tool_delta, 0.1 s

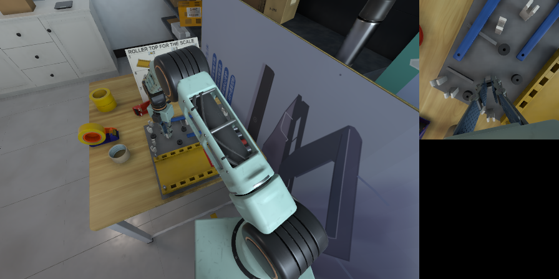R -215 691 555, -1 100 0, 94 1 -34, 13. Camera 734, 0 80 60, 100 0 0

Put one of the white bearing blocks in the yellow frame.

R500500498500500500494
